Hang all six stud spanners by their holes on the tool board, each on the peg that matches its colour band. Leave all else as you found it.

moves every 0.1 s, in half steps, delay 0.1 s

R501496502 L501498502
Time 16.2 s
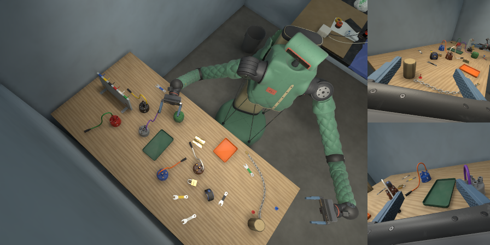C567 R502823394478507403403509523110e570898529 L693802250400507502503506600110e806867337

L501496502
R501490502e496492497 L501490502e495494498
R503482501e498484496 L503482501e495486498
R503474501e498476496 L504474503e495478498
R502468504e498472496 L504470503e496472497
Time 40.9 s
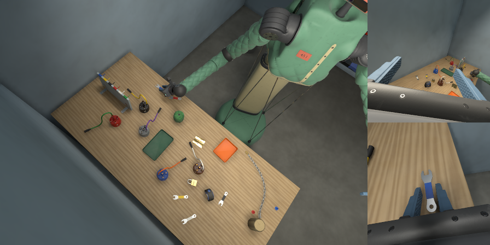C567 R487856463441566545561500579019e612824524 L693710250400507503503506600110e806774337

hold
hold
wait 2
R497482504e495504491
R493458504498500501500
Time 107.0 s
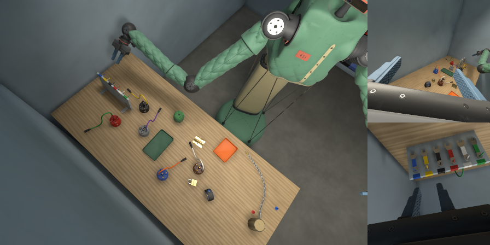C567 R413797474453569445576500435033e539790436 L693710250400507503503506600110e807774337

hold
hold
hold
hold
hold
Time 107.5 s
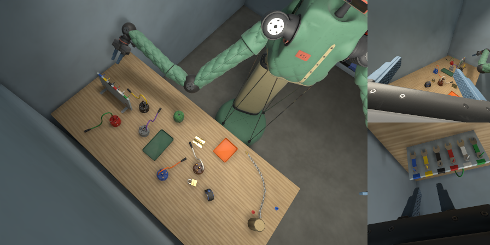C567 R413797474453569445576500435033e539790436 L693710250400507503503506600110e807774337

done
